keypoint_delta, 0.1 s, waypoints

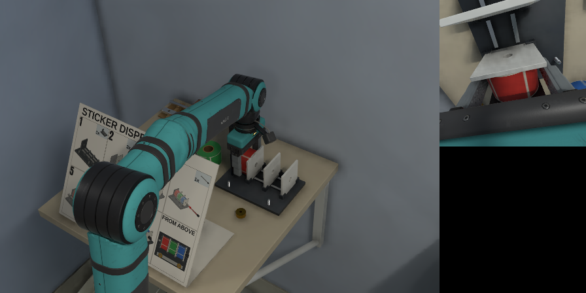R 17 1078 1178, -1 100 0, -58 -1 -81, 79. Base. Camera 1946, -3 65 75, 100 5 0

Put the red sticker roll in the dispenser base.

R500500500500500500500500500 B500500500
